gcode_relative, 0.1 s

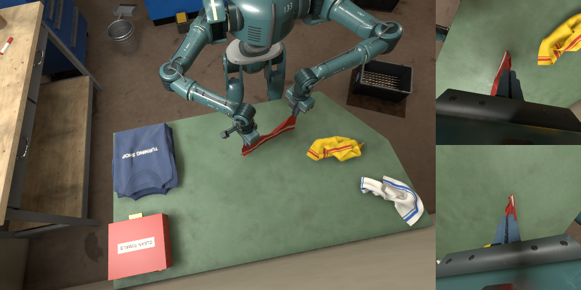R 515 -179 976, 7 5 -100, -90 -43 -8, 3. L 424 60 977, 7 5 -100, 90 44 8, 3. Base. Camera 872 -294 1843, -39 -1 -92, 18 98 -8

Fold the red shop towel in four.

T1 G91 G1 X17.1 Y10.5 Z0.9 A0.2 B-0.6 C3.4 S5.9
T2 G91 G1 X-2.3 Y1.6 Z0.9 A0.2 B-0.2 C3.4 S5.7
